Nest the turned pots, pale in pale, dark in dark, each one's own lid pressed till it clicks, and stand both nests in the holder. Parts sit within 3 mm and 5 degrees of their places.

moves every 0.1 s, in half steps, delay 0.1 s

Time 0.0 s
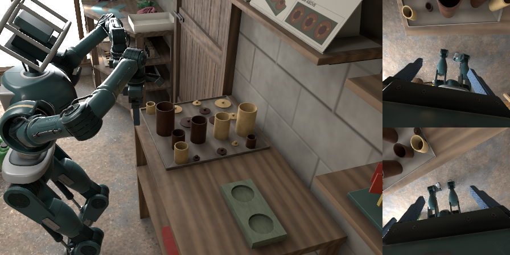C535 R463679515499600500508500400110e436639447 L438686583500600501508501400110e415647653

hold
R500494500 L500494500
R500480500e500482500 L500480500e500482500
R500464500e500464500 L500464500e500464500
R500456500e500454500 L500456500e500454500
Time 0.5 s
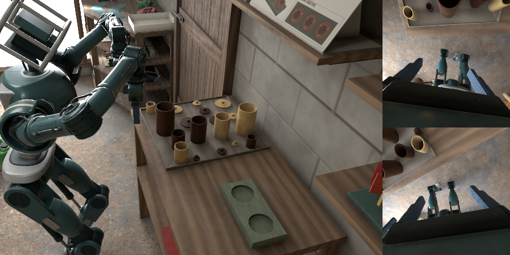C535 R463675516499600500508500400110e436635447 L438682583500600501508501400110e415643653

R500464500e500460498 L500464500e500460500
R500476500e500472498 L500476500e500472500
L500490500
hold
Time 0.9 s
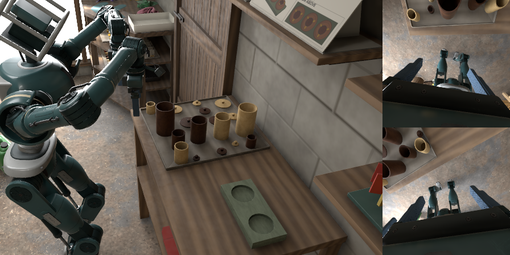C535 R463670516499600500508500400110e436629447 L438677583500600501508501400110e415637653

hold
hold
hold
B504497494
B510490483
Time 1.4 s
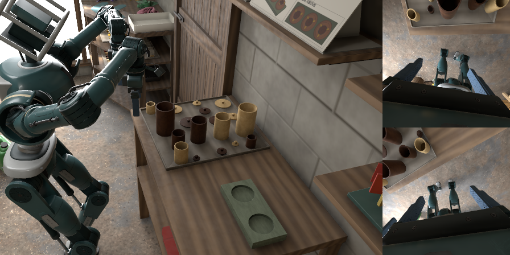C535 R463669515499600500508500400110e436629447 L438677583501600501507501400110e416638653

B518482469
B525475458
B531469449
B534465443
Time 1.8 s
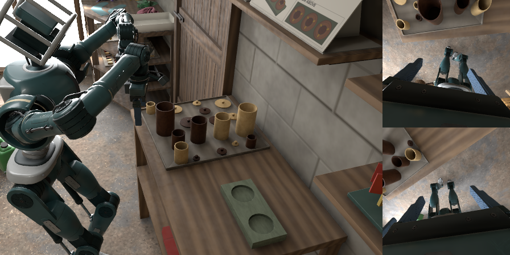C535 R470670495499600500497500400110e435629430 L453677565501600500496501400110e438638637

B536463439
B535464440
B532467444
B528471451
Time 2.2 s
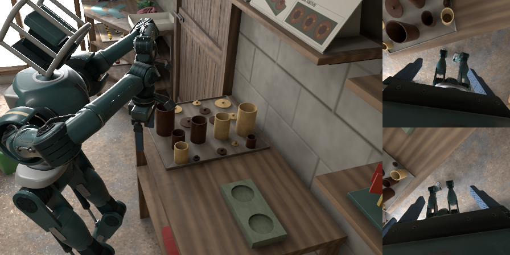C535 R476670463499600500480500402110e431629405 L471677535500600501479501402110e469638608

B523477461
B516484473
B508492487
hold
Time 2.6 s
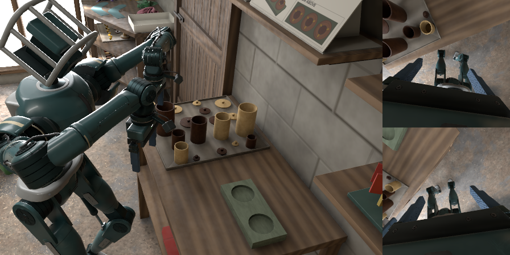C535 R477670446499600500471500404110e427629392 L478677518500600501471501404110e482638592

hold
hold
hold
hold
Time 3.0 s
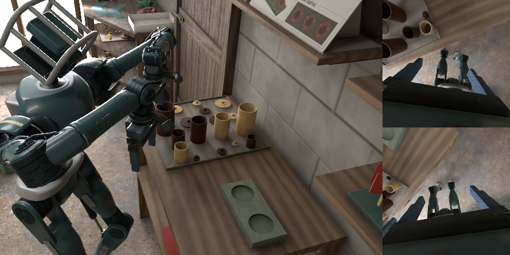C535 R476670447499600500471500404110e427629393 L478677519501600501471501404110e482638592

hold
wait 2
L504502500500498500500
L510506503500492500500e508520501
L517512508500486500500e516540502
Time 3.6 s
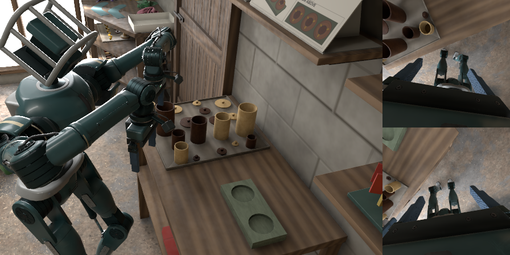C535 R476670447499600500471500404110e427629393 L478677519501600501472501404110e483639592

L525518513500480500500e520556504
L530522516500474500500e517562506
L530524518500472502500e513564508
L528522519500472502500e509560509
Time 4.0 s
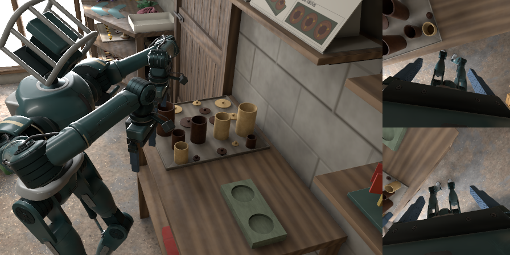C535 R476670447499600500471500404110e427629393 L483681522500600500487500401110e486651593

L522518519500478500500e505550509
L514514514500484500500e501532506
L507508507e500514502
Le500504500
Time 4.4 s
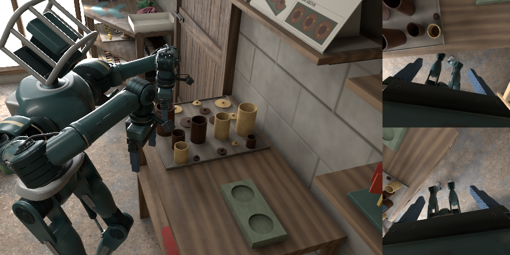C535 R476670447499600500471500404110e427629393 L487684525499600500502500400110e487659595

hold
hold
L509512507500496498460e492496513
L522530515500490498460e485496524
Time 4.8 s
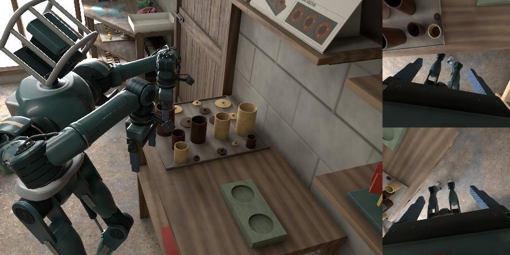C535 R476670447499600500471500404110e427629393 L488685525500600500503500400108e486658596

L537552525500480498460e476492535
L549568530500470500460e475508539
L554572535500464500460
L554572535500460500460
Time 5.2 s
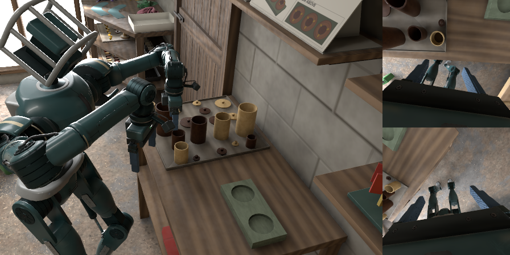C535 R476670447499600500471500404110e427629393 L498698531500600500522500402072e482660603

L552572535502460500460
L550572532500460500461
L550570532500460498500
L550570534500460498500
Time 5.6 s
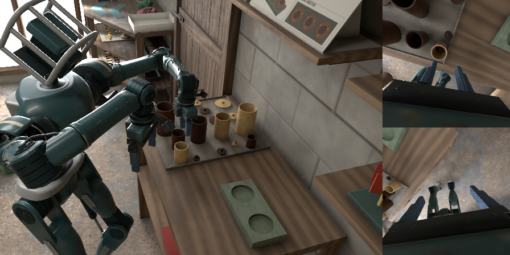C535 R476670447499600500471500404110e427629393 L509712538500600500549500413036e479666607

L550570534500462498500
L547572532500462500500
L536580522502462500500
L524584515502462498500
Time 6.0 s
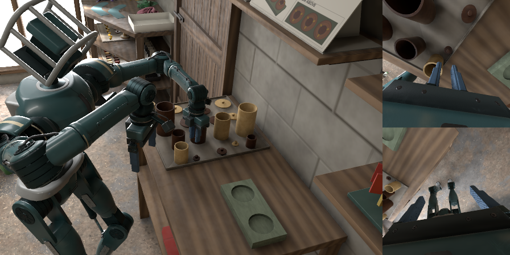C535 R476670447499600500471500404110e427629393 L518728544500600500571501430024e478672607

L511576507500470498500
L504560502500478498500
L500538500500488500500
L500520500
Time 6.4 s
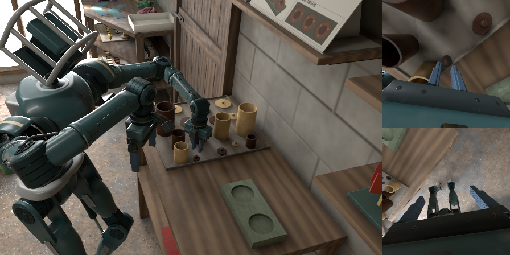C535 R476670447499600500471500404110e427629393 L520741545500600501582501443024e478676606

L500508500
hold
hold
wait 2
L500508498
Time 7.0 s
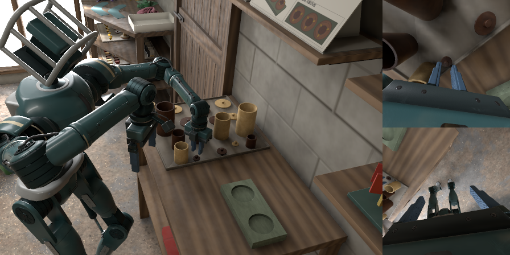C535 R476670447499600500471500404110e427629393 L520742545500600501582501443024e478677606

L500518498
L500520498500498500500
L500514500
hold
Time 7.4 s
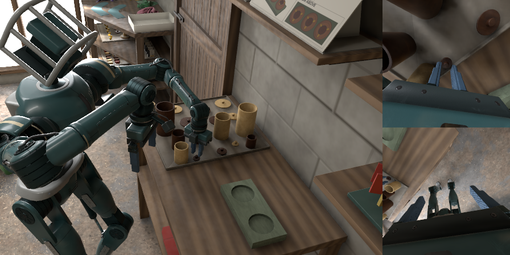C535 R476670447499600500471500404110e427629393 L520745544500600501583501444024e479678606

L500502500
L502500500500500500476
L500502500
hold
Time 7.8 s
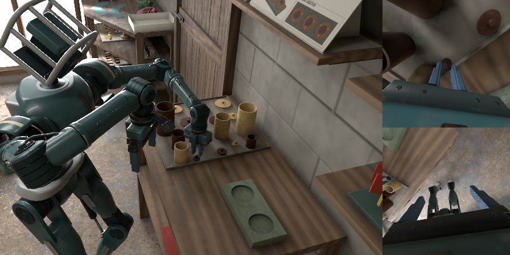C535 R476670447499600500471500404110e427629393 L520745544500600501583501444013e479678606

hold
hold
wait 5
L502498500
L500482500498498500500
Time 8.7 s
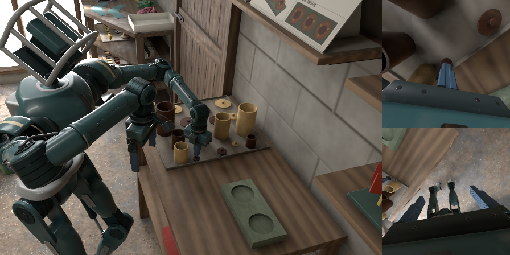C535 R476670447499600500471500404110e427629393 L520746544500600501583501444000e479678606

L500460500498496500500
L498430504498490498500
L495406507500482500500
L492392513500476500500e492460513
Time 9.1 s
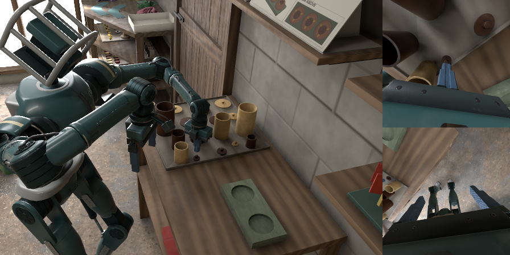C535 R476670447499600500471500404110e427629393 L519735545501600499586499448000e477674608

L487392521500474500500e488460517
L475406541500474500500e470466533
L460424562500474502500
L450442579500474502500
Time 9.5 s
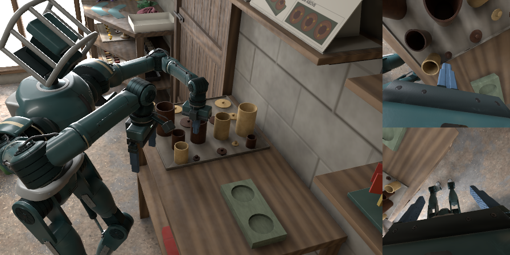C535 R476670447499600500471500404110e427629393 L515714551501600500594499465000e471667615

L445458588500474500500
L445468592502474500500
L442476594502476502500
L440486594500476502500
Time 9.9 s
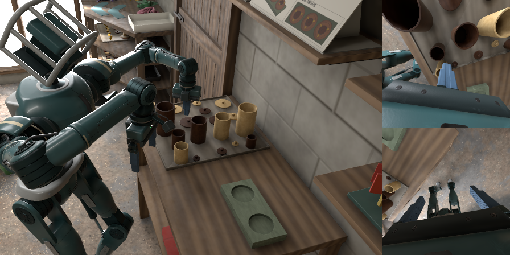C535 R476670447499600500471500404110e427629393 L504706570501600500598499483000e453666627

L440494595500474500500
L440500595502474500500
L440500595502476502500
L440500595500476502500e391506515
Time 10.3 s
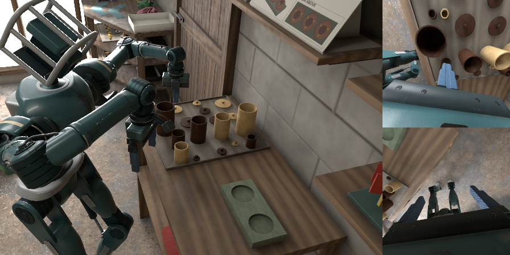C535 R476670447499600500471500404110e427629393 L492705589501600500600499501000e430666634

L440500595500474500500e393510505
L443506592502474500500e399506500
L447518584502474500500e406492491
L463550560502474500500e431484490
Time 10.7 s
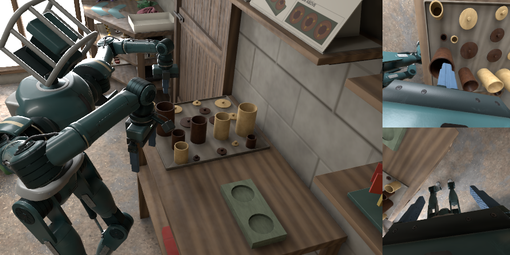C535 R476670447499600500471500404110e427629393 L480706608501600500598499519000e408666634

L480582534502474500500e457486493
L490604513500476502500
L495606507500478500500
L497588506500482500500
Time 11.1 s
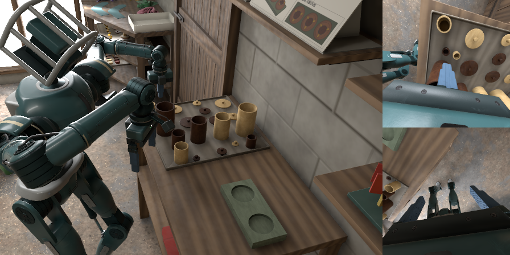C535 R476670447499600500471500404110e427629393 L476723615500600500593500536000e403664633

L498562502500488498500
L498538500
L500518500500498500500e504508500
L502506500500498500500
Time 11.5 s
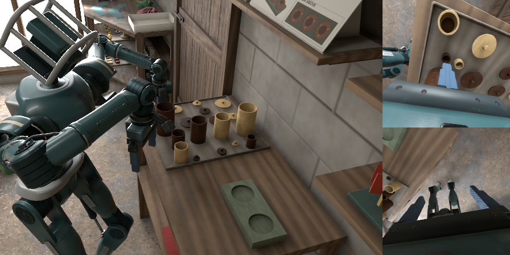C535 R476670447499600500471500404110e427629393 L475735616501600500590500543000e404664633

hold
hold
hold
hold
L502482500500502500524
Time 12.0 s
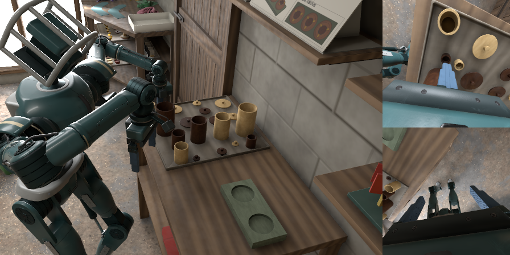C535 R476670447499600500471500404110e427629393 L476736616501600500590500544000e404664633

L504460498
L506428497500504502500
L511406493500508502500
L528408487500510500500e530508506
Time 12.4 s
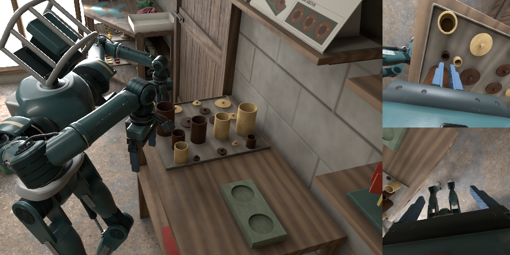C535 R476670447499600500471500404110e427629393 L477725615500600500591500542023e404663633

L545426477500510500500
L571456462500510500500
L589484448500512502500
L595498435500512502500
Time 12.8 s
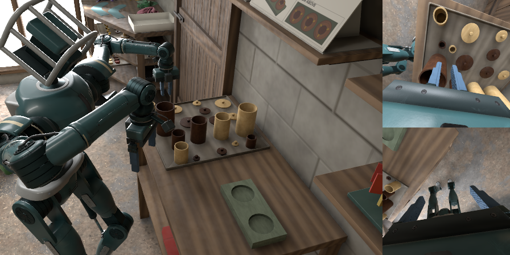C535 R476670447499600500471500404110e427629393 L487712609500600500594500535024e420664635

L590502426500510500500
L580500419500510498500
L573500414500510498500
L565502409500510498500
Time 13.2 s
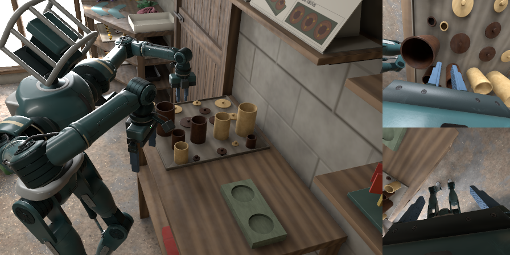C535 R476670447499600500471500404110e427629393 L505711594499600500596500527024e444666631

L558506402500510500500
L546514399500512500500
L535522393498512498500e580506455
L525528392498510498500e572506450
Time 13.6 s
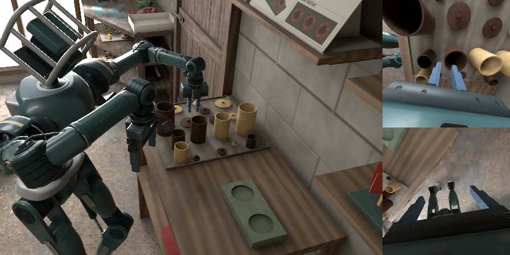C535 R476670447499600500471500404110e427629393 L516713573499600501598501520024e462668622

L519530394500510500500e569508448
L510548400500510500500
L504564414500510500500
L500584436498512500500
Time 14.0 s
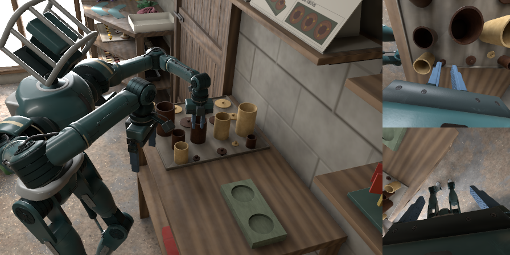C535 R476670447499600500471500404110e427629393 L519722552500600501599500513024e475671611

L499596458498512500500
L498586480498508498500
L499566494500504498500
L500538500
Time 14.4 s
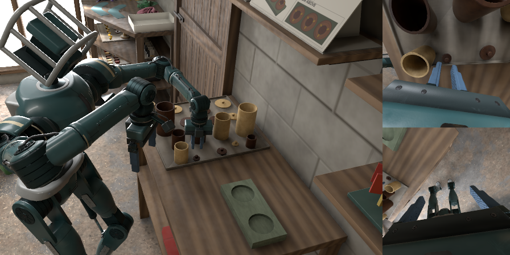C535 R476670447499600500471500404110e427629393 L519739544500600500600500506024e478677606

L500520500500502500500
hold
L500502500
hold
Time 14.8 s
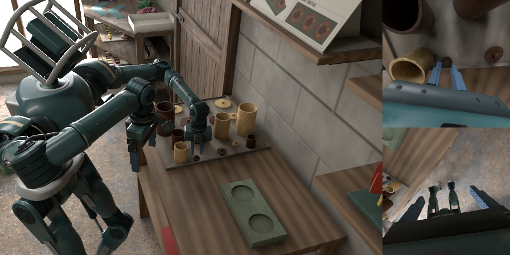C535 R476670447499600500471500404110e427629393 L520743544500600500600500505024e478678606

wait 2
L502510502
L502520504
L502522502
L500514500
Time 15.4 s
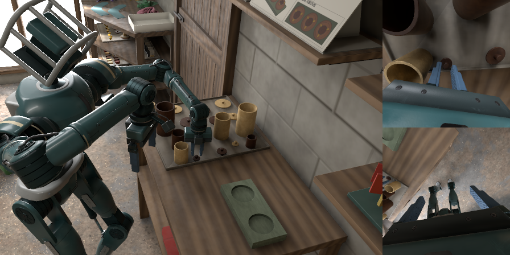C535 R476670447499600500471500404110e427629393 L520746544500600500600500505024e478679606

L500506500
hold
hold
L500502500500500500476
hold
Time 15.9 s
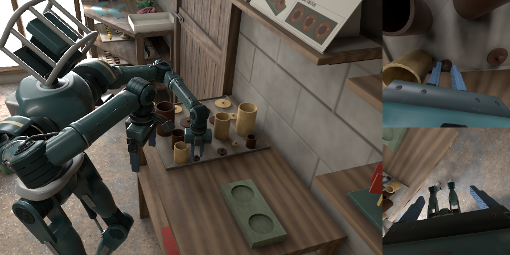C535 R476670447499600500471500404110e427629393 L520747544500600500600500505024e478680606

hold
hold
hold
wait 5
L500490500
